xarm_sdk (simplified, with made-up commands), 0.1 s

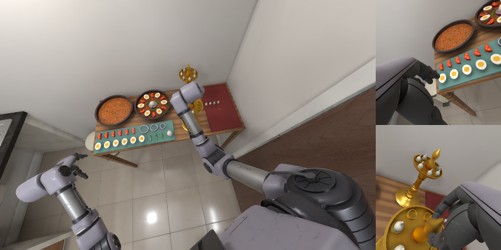R 561 -311 1146, 2 0 -100, 64 -77 1, 11, tips 13 28 124, 22 64 126, 5 45 63, -12 42 56, -28 40 51. L 583 361 1063, -7 -3 -100, -99 11 7, 96, tips 15 12 123, 26 -105 124, 5 -106 125, -16 -106 122, -40 -102 103. Base. Camera 210 -34 1744, 35 -24 -90, -57 -82 0
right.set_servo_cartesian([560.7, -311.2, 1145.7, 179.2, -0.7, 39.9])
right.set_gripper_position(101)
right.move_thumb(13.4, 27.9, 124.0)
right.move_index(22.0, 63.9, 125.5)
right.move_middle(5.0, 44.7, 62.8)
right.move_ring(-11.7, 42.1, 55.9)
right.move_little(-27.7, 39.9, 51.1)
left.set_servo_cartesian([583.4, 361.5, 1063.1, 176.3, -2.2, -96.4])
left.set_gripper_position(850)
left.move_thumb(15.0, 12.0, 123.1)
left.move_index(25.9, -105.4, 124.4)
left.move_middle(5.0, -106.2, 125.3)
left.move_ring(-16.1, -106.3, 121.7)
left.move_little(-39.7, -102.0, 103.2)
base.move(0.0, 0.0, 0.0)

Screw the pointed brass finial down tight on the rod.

right.set_servo_cartesian([559.7, -311.5, 1145.7, 178.9, -0.1, 12.4])
right.set_gripper_position(0)
right.move_thumb(17.3, 45.5, 118.9)
right.move_index(20.6, 46.0, 118.8)
right.move_middle(5.0, 44.3, 63.1)
right.move_ring(-11.6, 42.2, 55.8)
right.move_little(-27.5, 40.0, 51.0)
left.set_servo_cartesian([583.3, 361.0, 1063.0, 176.3, -2.2, -96.4])
left.move_thumb(15.0, 11.9, 123.1)
